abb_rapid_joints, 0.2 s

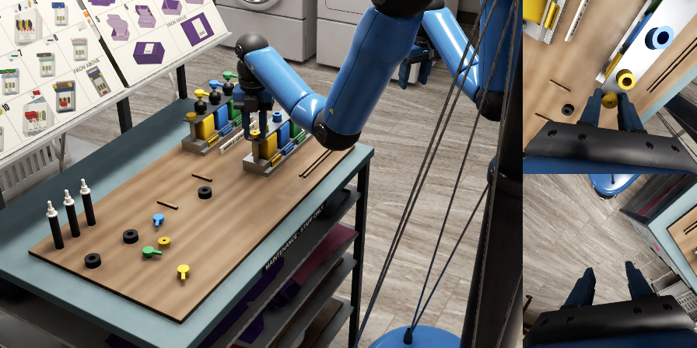R joints 28 -18 139 0 -112 0, 300 -337 165, 14 -8 -99, 48 88 -1, 53. L joints -17 18 93 0 -111 137, 517 81 128, 0 0 -100, -87 -50 0, 30. Torso joints 804. Base. Camera -419 1220 941, 53 -66 -54, -79 -61 -3
T_ROB_R: MoveAbsJ [28.5,-17.5,139.2,-0.4,-112.5,0.1], vmax, fine, tool0;
T_ROB_R: g_MoveTo 53.0;
T_ROB_L: MoveAbsJ [-17.1,17.9,92.8,0.0,-110.8,136.9], vmax, fine, tool0;
T_ROB_L: g_MoveTo 30.2;
Set_torso [803.7];
Set_base [0.0,0.0,0.0];

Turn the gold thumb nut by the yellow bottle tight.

T_ROB_L: MoveAbsJ [-17.1,18.0,92.7,0.0,-110.7,148.6], vmax, fine, tool0;
T_ROB_L: g_MoveTo 16.2;
Set_base [0.0,-0.1,0.0];
